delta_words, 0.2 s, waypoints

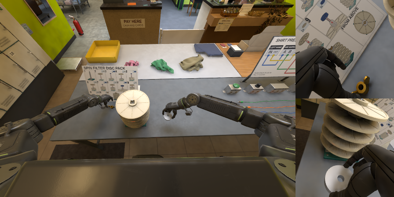R 133 601 269, -15 94 -31, -91 0 42, 34, tips 13 7 105, 13 69 106, 5 37 53, -8 34 48, -18 34 43. L -301 670 404, 1 100 0, -38 0 -93, 36, tips 13 -6 105, 13 -72 106, 5 -36 62, -8 -34 55, -18 -33 50. Base. Head -1 56. Camera 742, 0 83 56, 100 0 0

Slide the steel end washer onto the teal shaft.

R left 39 up 65 away 8 tipaway 0 close 15t500513499i501487499m500500500r500499500l500500500 L left 1 down 4 near 1 ccw 1 open 1t499500500i500501500m501500500r500500500l500500499 B500500500 E500500
